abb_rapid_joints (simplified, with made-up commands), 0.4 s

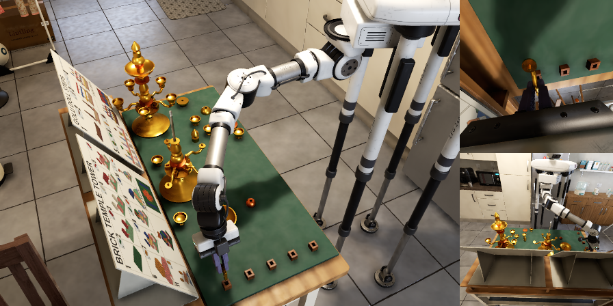R joints -23 94 -107 60 -67 63 142, 611 580 81, -13 28 -95, -90 -44 0, 9. Torso joints 671. Base. Camera 577 1128 1058, 1 -71 -71, -100 -1 -1
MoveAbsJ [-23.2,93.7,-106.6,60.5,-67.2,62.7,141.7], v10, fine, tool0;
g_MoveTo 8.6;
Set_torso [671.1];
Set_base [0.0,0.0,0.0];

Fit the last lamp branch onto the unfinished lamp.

MoveAbsJ [-19.1,97.6,-101.6,56.9,-62.7,74.3,124.2], v300, fine, tool0;
g_MoveTo 0.0;
Set_base [-0.1,0.2,0.0];
